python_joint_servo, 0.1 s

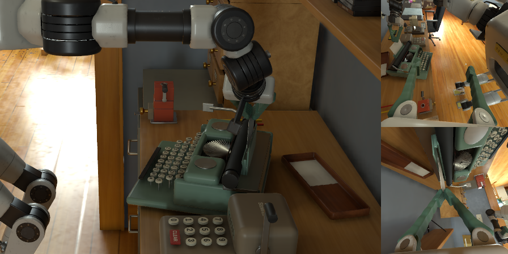R joints 137 55 -105 62 -62 51 37, 708 -416 219, 21 71 -67, -96 28 0, 0. L joints 116 31 -42 120 -69 27 -93, 423 -13 408, -22 -84 -50, -96 28 -5, 124. Torso joints 327. Camera 461 -1666 750, 8 91 -41, 100 -7 3
right.servo_j([2.388, 0.954, -1.829, 1.082, -1.081, 0.890, 0.652])
right.gripper.move(0.000)
left.servo_j([2.019, 0.537, -0.740, 2.103, -1.203, 0.468, -1.626])
left.gripper.move(0.124)
torso.move(0.327)

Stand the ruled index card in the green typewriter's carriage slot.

right.servo_j([2.356, 0.952, -1.824, 1.081, -1.065, 0.877, 0.648])
